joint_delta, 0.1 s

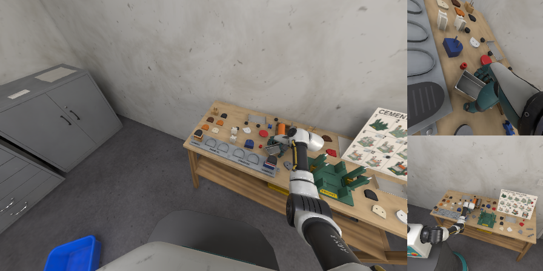R joints 35 15 64 34 -68 -38, 602 -305 28, 0 0 -100, 88 48 0, 78, tips 15 0 124, 21 93 125, 4 93 125, -12 94 122, -28 95 107. Torso joints 388. Base. Camera 77 11 687, 64 13 -76, 19 -98 -1

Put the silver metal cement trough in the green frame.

R500500501500500500475t500514500i500488500m500488500r500488500l500482502 B500500500
